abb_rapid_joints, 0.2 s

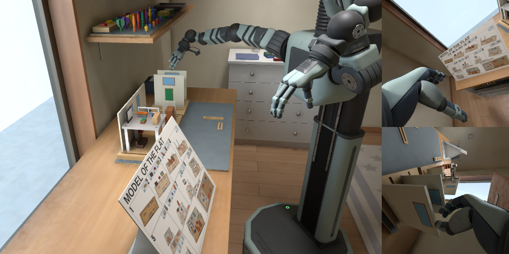R joints 123 80 7 33 -41 -71 -106, 415 -682 973, 53 -20 -83, 48 87 10, 16, tips 12 25 104, 20 54 106, 5 54 105, -8 34 55. L joints 156 -15 -66 114 -64 -20 -7, 434 356 1160, 0 0 -100, -100 0 0, 81, tips 13 10 103, 18 -89 104, 3 -89 105, -11 -90 102. Torso joints 726. Base. Camera 882 907 1458, -30 -84 -46, -94 34 -1
T_ROB_R: MoveAbsJ [123.3,80.3,6.7,33.4,-41.3,-71.0,-106.2], vmax, fine, tool0;
T_ROB_R: g_MoveTo 15.8;
T_ROB_R: Set_thumb [12.1,25.4,104.3];
T_ROB_R: Set_index [20.0,53.8,105.5];
T_ROB_R: Set_middle [5.4,53.9,105.3];
T_ROB_R: Set_ring [-8.2,34.1,55.0];
T_ROB_L: MoveAbsJ [156.3,-14.8,-65.9,113.6,-64.2,-19.7,-7.2], vmax, fine, tool0;
T_ROB_L: g_MoveTo 80.6;
T_ROB_L: Set_thumb [12.6,10.3,103.3];
T_ROB_L: Set_index [17.7,-89.0,104.3];
T_ROB_L: Set_middle [3.3,-89.5,105.3];
T_ROB_L: Set_ring [-10.5,-90.1,102.1];
Set_torso [725.7];
Set_base [0.0,0.0,0.0];

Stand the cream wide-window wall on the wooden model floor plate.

T_ROB_R: MoveAbsJ [122.2,80.7,8.3,34.0,-38.8,-70.8,-109.0], vmax, fine, tool0;
T_ROB_R: g_MoveTo 15.6;
T_ROB_R: Set_thumb [12.2,25.4,104.2];
T_ROB_R: Set_ring [-8.2,34.1,55.1];
